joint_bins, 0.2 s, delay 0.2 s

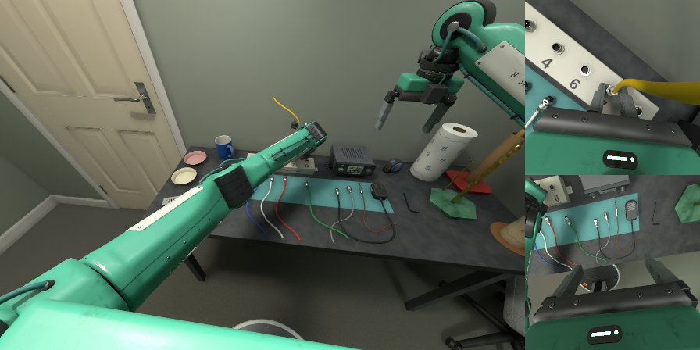R joints 96 45 -69 88 -86 115 -136, 621 -307 349, 0 0 -100, 0 -100 0, 110. L joints 72 -15 -62 31 24 -81 73, 820 -53 61, 44 24 -87, 49 -87 0, 25. Torso joints 562. Camera 138 8 597, 71 9 -70, 12 -99 0

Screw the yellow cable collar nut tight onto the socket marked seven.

128 128 128 128 128 128 128 255 123 144 121 155 140 134 103 35 128
